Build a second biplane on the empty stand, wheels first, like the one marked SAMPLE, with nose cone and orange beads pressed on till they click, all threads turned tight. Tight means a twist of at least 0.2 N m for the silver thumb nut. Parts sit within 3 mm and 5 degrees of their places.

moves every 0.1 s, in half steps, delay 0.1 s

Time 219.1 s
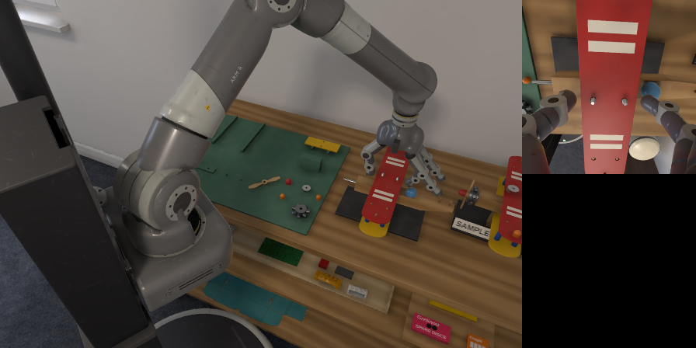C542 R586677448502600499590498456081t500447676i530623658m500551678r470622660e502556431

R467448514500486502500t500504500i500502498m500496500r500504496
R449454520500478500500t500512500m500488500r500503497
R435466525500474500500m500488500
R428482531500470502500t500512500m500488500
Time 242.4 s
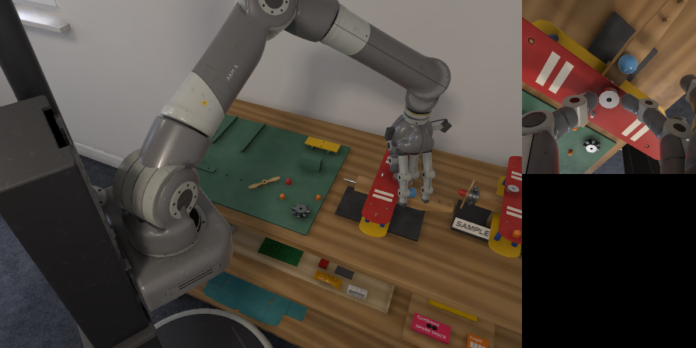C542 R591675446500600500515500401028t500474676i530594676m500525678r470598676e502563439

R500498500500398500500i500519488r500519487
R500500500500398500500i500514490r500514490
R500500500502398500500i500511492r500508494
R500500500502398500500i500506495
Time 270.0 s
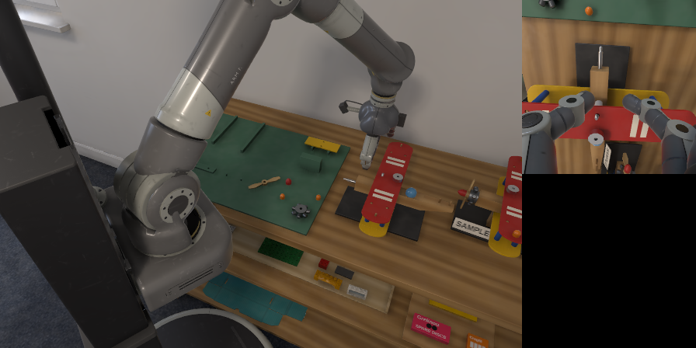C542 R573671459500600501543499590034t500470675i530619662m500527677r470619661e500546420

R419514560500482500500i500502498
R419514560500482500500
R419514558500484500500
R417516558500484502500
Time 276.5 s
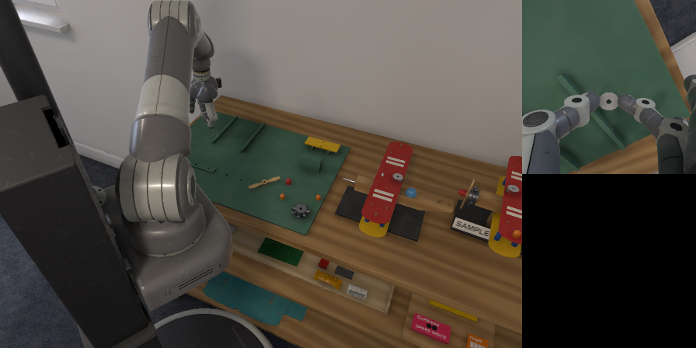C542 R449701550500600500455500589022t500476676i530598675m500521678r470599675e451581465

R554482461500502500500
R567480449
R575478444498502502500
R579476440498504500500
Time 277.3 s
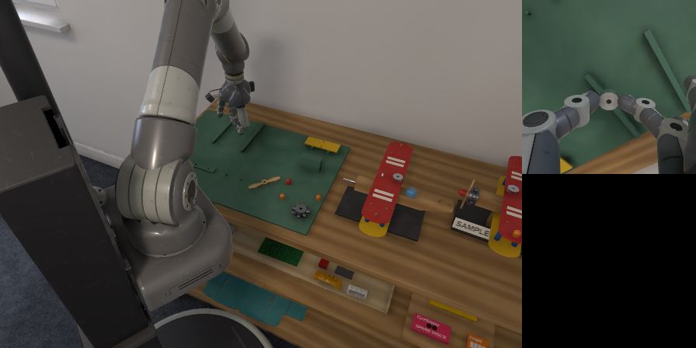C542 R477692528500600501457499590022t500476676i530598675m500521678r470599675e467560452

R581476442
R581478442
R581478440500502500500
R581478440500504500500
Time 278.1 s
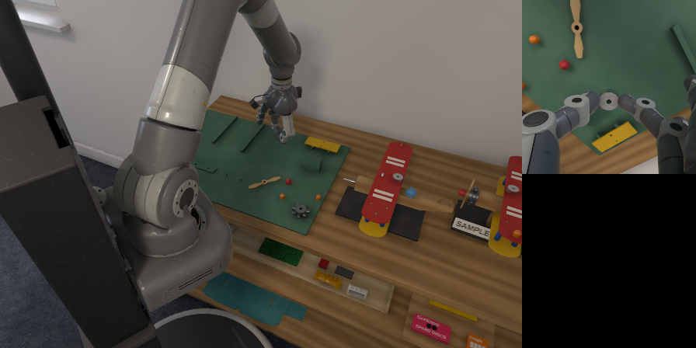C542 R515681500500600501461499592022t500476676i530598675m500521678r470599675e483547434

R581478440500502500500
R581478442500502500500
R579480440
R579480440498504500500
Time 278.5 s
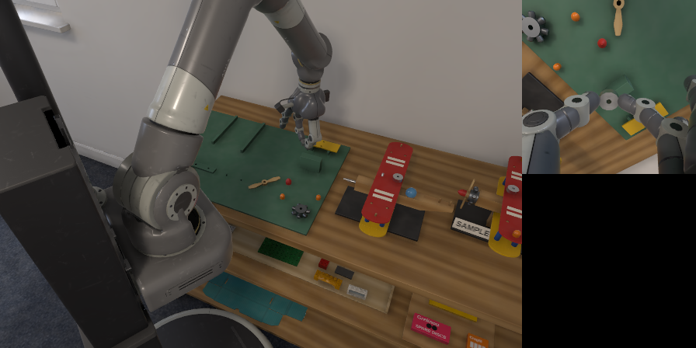C542 R533677487500600501462499593022t500476676i530598675m500521678r470599675e490543425

R579482440
R581482442500502500500e523496475
R581482440500502500500
R581482440500502498500
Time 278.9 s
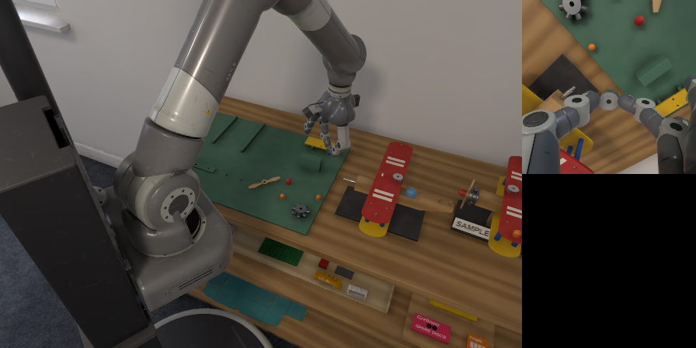C542 R549673475499600501464499593022t500476676i530598675m500521678r470599675e495542419

R581484440500504500500
R581486440500504500500
R579490440
R571494447500502498500
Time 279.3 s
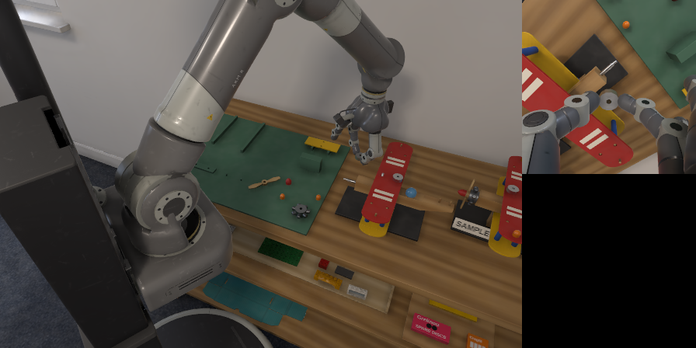C542 R569669459500600501466499594022t500476676i530598675m500521678r470599675e502543413

R560498457
R542502470500502500500
R525502481
R512500491
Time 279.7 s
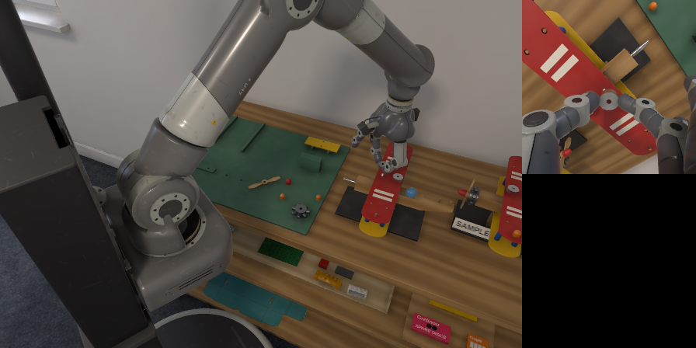C542 R581669451499600502468498595022t500476676i530598675m500521678r470599675e509546409

hold
hold
hold
R498506500
R498510500
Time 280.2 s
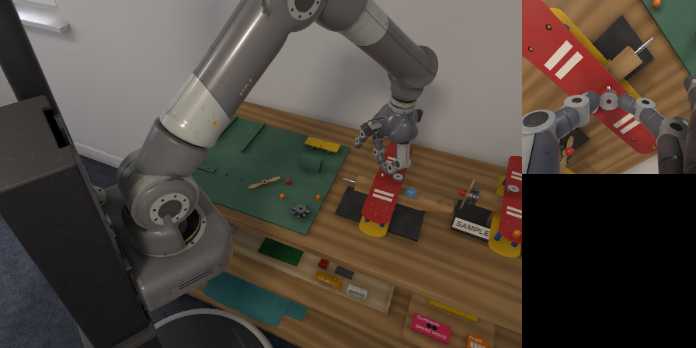C542 R582669450500600502468498595022t500476676i530598675m500521678r470599675e510546408

R500514502
R500518502
R500516500
R500512500
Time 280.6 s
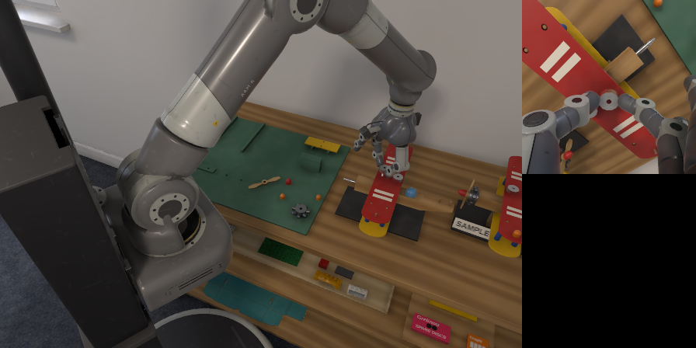C542 R582672450500600501468499595022t500476676i530598675m500521678r470599675e511547409

R500508500
R500506500
hold
hold
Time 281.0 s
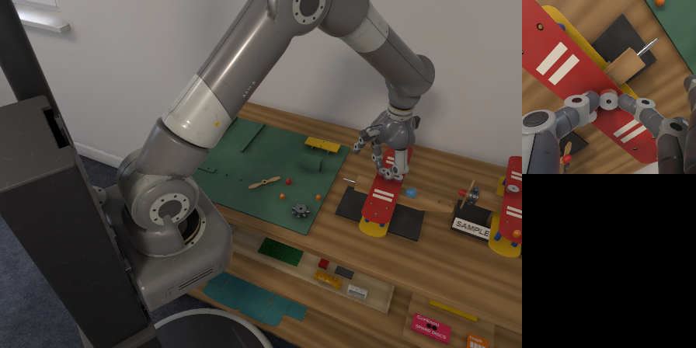C542 R582674450500600501468499595021t500476676i530598675m500521678r470599675e511548410

hold
R500500500498500500500t500508497m500489496r500499500
R500502500m500488496
R498504500498500500500t500509497r500498500
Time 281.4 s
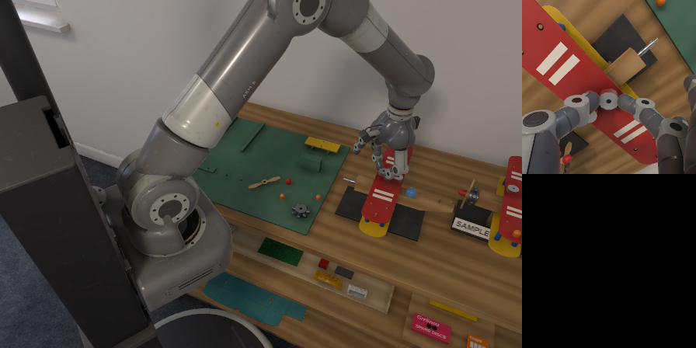C542 R582674450500600501468499595021t500476676i530598675m500521678r470598675e511548410

R500504500r500497501
R500502500500508500500m500487496
R502502500500520500500
R502502500500552500500
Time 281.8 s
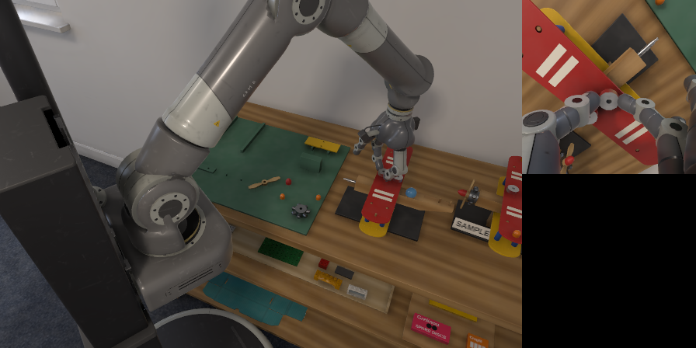C542 R582675450500600500472500596021t500477675i530598675m500521678r470595676e511548411

R500500500500582500500
R500502500500596500500e480504533
R502502500500598500500
R500500500500598500500
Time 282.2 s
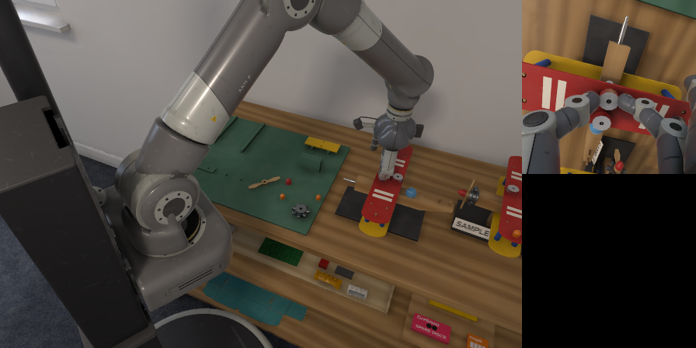C542 R582675450500600500525500597021t500477675i530598675m500521678r470595676e509549415

R500502500500596500500
R500502500500596500500
R500500500500590500500
R500502500500554500500
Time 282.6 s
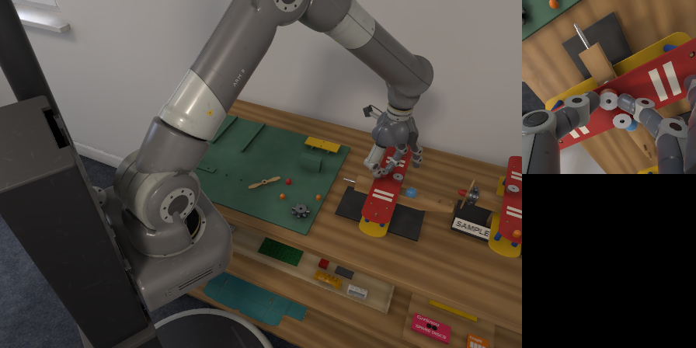C542 R582675450500600500589500546021t500477675i530598675m500521678r470595676e505550422

R500502500500516500500
R500500500500502500500
hold
Rt500507498m500490497
R500502500500502500500t500502499m500497499
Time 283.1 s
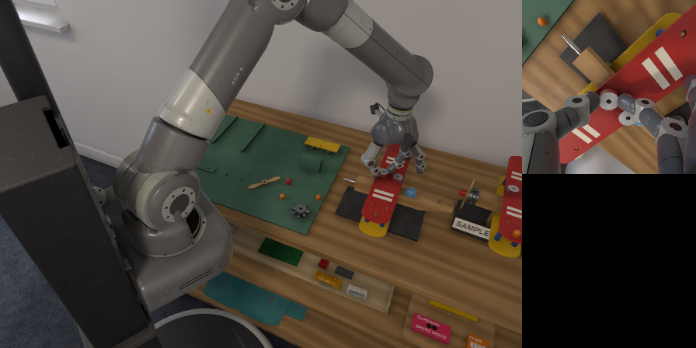C542 R582675450500600500595500531021t500477675i530598675m500521678r470595676e504551424

Rt500499500m500501500
R500500500500498500500t500498500m500502500
R500500500500486500500t500497500m500503500
R500502500500454500500
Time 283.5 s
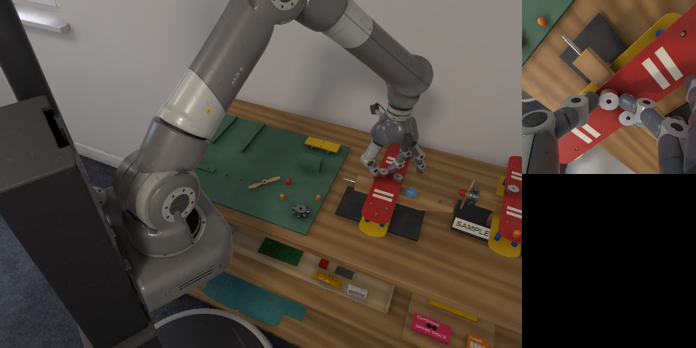C542 R582675450500600500595500532024t500475676i530598675m500523678r470595676e504551424

R500500500500420500500t500498500
R502500498500404500500i500512493m500502500r500513493
R502500498500402500500i500519488r500520489e515496477
R500498500500404500500i500519487r500522486
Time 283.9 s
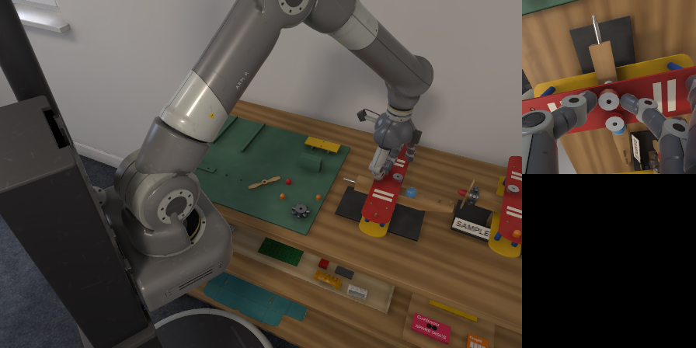C542 R582675450500600500558500581029t500473676i530603673m500525678r470600674e507550419

R498498502500404500500i500515488r500517488
R500500498500404500500i500510492r500511491
R502500498500410500500t500504500i500507494m500496500r500508493
R500500500500442500500i500504497m500495500r500505496
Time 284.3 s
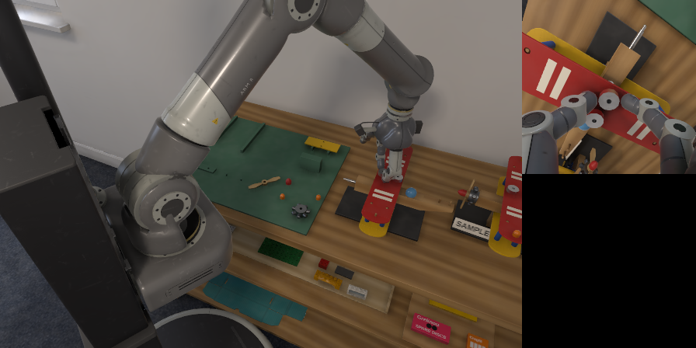C542 R582675450500600500487500599030t500473676i530623659m500526678r470621660e510549413

R500500502500478500500t500505500m500495500
R500500500500498500500t500504500m500495500
R500500500500512500500t500503499i500499501m500494498r500498502
R500500500500548500500t500507497i500495504m500488495r500493506
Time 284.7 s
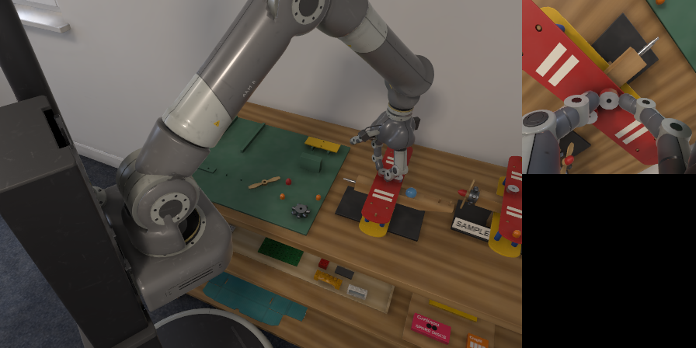C542 R582675450500600500471500596023t500476676i530625657m500522679r470625656e511549411

R500502500500582500500t500510496i500491507m500484493r500493506
R500500500500596500500i500492507r500493506
R500500500500598500500t500511497i500492506m500484495r500492506
R500500500500596500500i500492506r500492506
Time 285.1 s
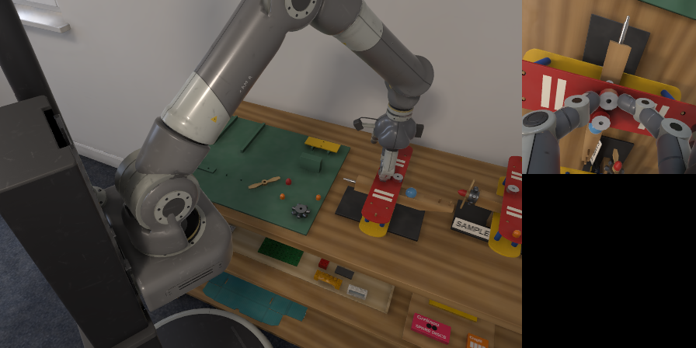C542 R582675450500600500532500595021t500477675i530617663m500521677r470618663e509549415

R500498500500596500500i500492506r500492506e480506533
R500500500500596500500i500492505r500492505
R500500500500590500500t500508498i500495503m500488496r500495503
R500500500500556500500t500503499i500501499m500496499r500501499
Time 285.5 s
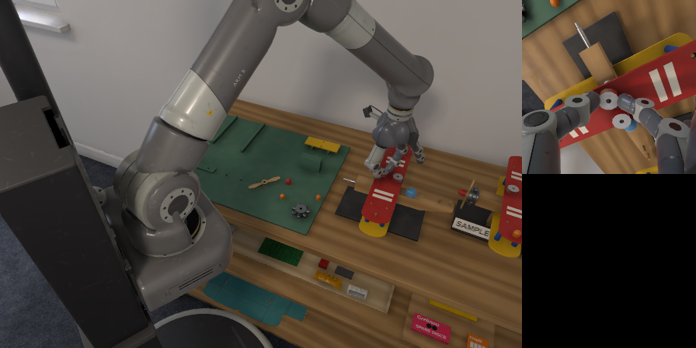C542 R582675450500600500583500555020t500477676i530609669m500520678r470610669e505550422

R500500500500520500500t500499500i500506496m500501500r500506496
R500500500500500500500t500498500m500502500
R500500500500486500500t500497500i500503498m500503500r500503498
R500500500500452500500t500497500m500503500
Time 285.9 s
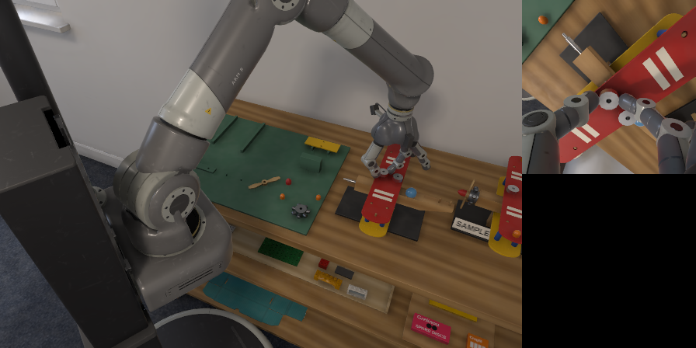C542 R582675450500600500595500532024t500475676i530611668m500522678r470611667e504551424

R500500500500420500500
R500500500500406500500i500505496r500505497
R500500500500404500500i500509493r500508494
R500500500500404500500i500510492r500509493
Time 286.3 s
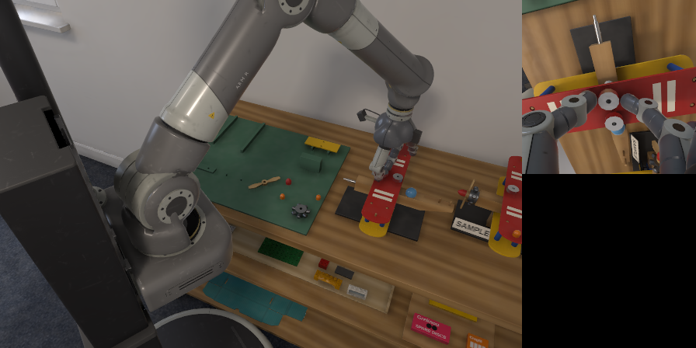C542 R582675450500600500557500582029t500473676i530614666m500525679r470615665e507550419

R500500500500406500500i500508493r500507494
R500500500500406500500i500505496r500505495e513498479
R500500500500412500500t500505500i500504497m500495500r500504497
R500500500500442500500t500506500m500494500
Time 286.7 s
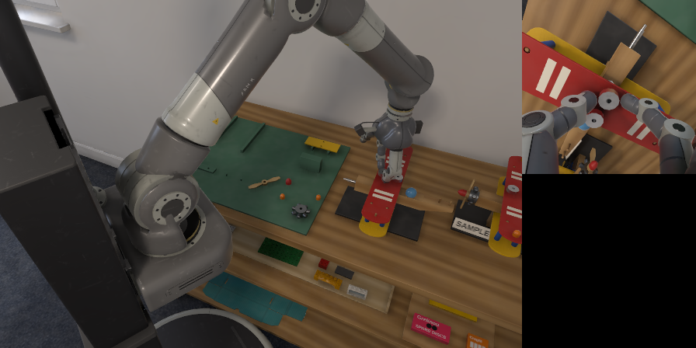C542 R582675450500600500487500599030t500472676i530624658m500525679r470623659e510549413

R500500498500476500500
R500500500500498500500t500502499m500496498
R500500500500514500500t500505498i500497502m500490496r500495504
R500500500500548500500t500509496i500493506m500484493r500493506
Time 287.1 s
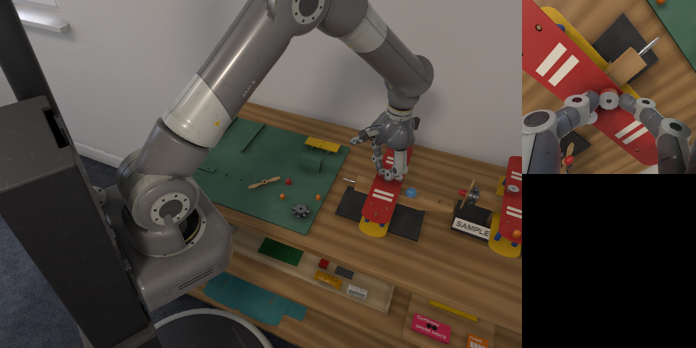C542 R582675450500600500471500596023t500476676i530624657m500522679r470625657e511549411

R500500500500582500500t500510496i500490508m500484494r500493506
R500498500500596500500t500511496i500492506m500483494r500492506
R500498500500596500500i500494504r500492506
R498498500500596500500i500497502r500492506
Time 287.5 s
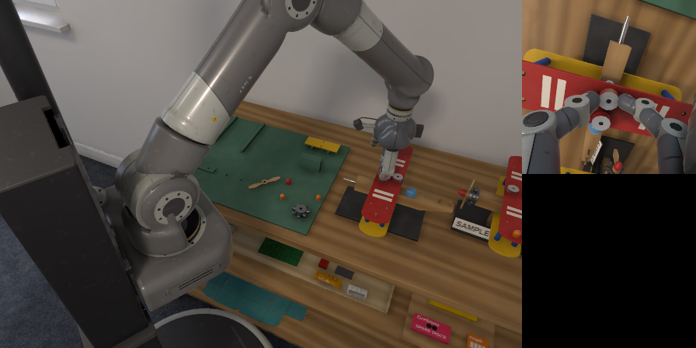C542 R582675450500600500532500595021t500477676i530610669m500521678r470616664e509549415

R498498500500596500500r500492505
R500498500500596500500r500492505e480508533
R500498500500590500500t500508498i500502499m500488496r500495503
R500498500500556500500t500503499i500501499m500496499r500502499
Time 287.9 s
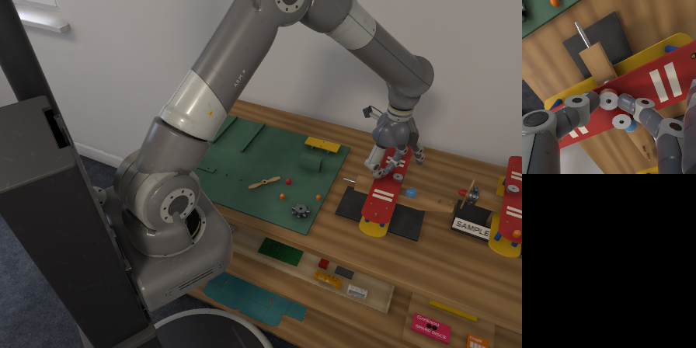C542 R582675450500600500588500548021t500477676i530605672m500520678r470606670e505550422

R500498500500520500500t500499500i500501500m500501500r500505497
R500498500500500500500t500498500m500502500r500505497
R500500502500486500500t500497500i500499501m500503500
R500500500500454500500i500499501
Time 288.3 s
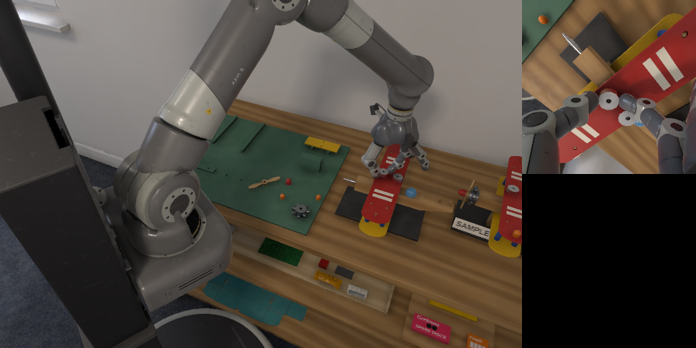C542 R582675450500600500594500534025t500475676i530607671m500523678r470610668e504551424

R500500498500420500500i500501499m500502500r500502499
R500500498500406500500i500507495r500505496
R500500500500404500500m500501500r500509493
R500500500500404500500i500515489r500509492
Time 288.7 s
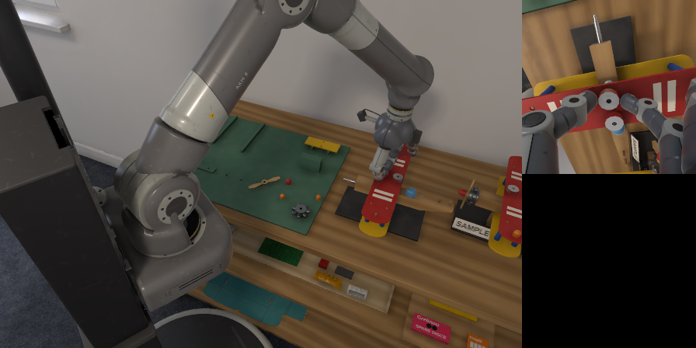C542 R582675450500600500558500582028t500473676i530605672m500525678r470613666e507550419

R500500500500406500500i500512491r500509493
R500500500500406500500e513496477
R500500500500412500500t500504500i500512490m500495500r500504497
R498500500500444500500t500505500m500494500
